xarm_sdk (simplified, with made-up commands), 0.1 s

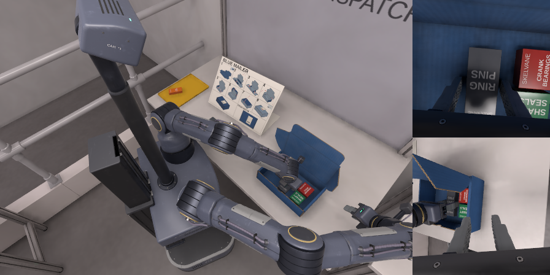R 557 -409 999, 12 57 -81, 43 -77 -47, 30. L 495 -171 820, 25 8 -97, 31 -95 0, 57. Base. Camera 57 -488 1831, 14 58 -80, 93 -35 -9
right.set_servo_cartesian([557.5, -408.7, 999.3, -150.0, -20.0, 18.3])
right.set_gripper_position(232)
left.set_servo_cartesian([495.2, -170.8, 819.7, 180.0, -15.2, 18.3])
left.set_gripper_position(437)
base.move(0.0, 0.0, 0.0)

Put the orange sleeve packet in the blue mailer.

right.set_servo_cartesian([557.4, -408.6, 999.5, -150.0, -20.0, 18.3])
left.set_servo_cartesian([495.0, -171.4, 864.8, 180.0, -15.2, 18.3])
base.move(0.0, 0.2, 0.0)
